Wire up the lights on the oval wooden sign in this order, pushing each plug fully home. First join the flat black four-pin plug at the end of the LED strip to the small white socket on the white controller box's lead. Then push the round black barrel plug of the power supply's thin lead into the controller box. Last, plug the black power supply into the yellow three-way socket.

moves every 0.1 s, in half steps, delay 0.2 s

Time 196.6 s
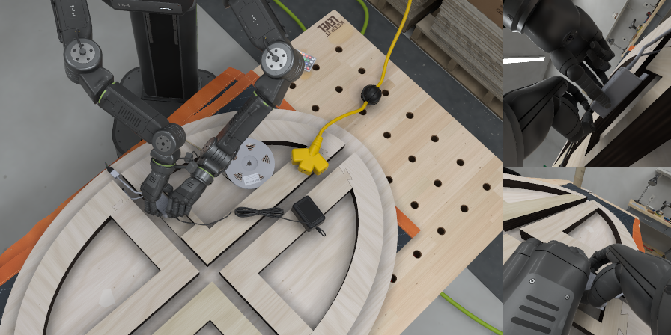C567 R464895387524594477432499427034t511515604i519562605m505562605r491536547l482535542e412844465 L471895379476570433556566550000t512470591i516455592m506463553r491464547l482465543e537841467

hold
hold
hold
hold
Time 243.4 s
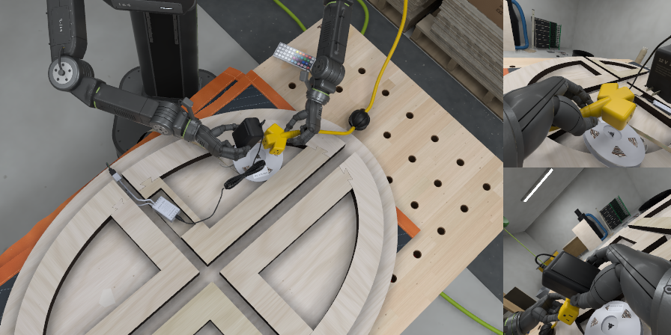C567 R513864423596512526526499404050t512507605i520570605m505570605r491536547l482535543e399868469 L545881434425556465460503591014t512474603i520446604m505449604r491464547l482465542e575847545

R494524496502498494500 L478504495494504504500
R492516498 L482502497t505467484i498517495m499516493
R492508500 L490498500496502502500
hold
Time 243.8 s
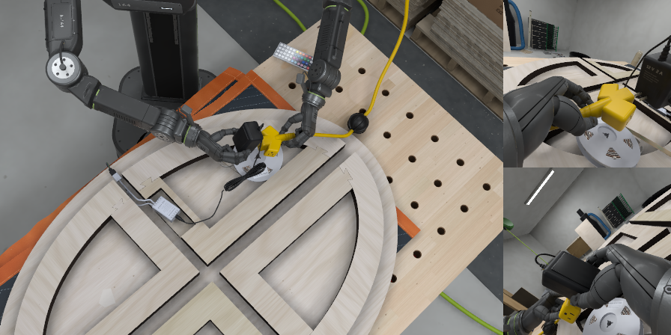C567 R514868423596507528528499404050t512507605i520570605m505570605r491536547l482535543e399859466 L542883433423554465461505592014t512474603i520446604m506449604r491464547l482465542e575848543

Lt504465483i497517493m496516493
L496496504
hold
R498496504
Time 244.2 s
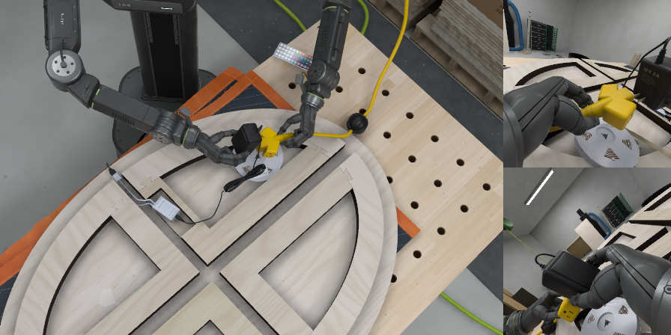C567 R513870422596507528528499404050t512507605i520570605m505570605r491536547l482535543e399856465 L541883433423552464462506592013t514475604i519447605m504451604r491464547l482465542e575848543

hold
hold
L496496504500500500500
hold
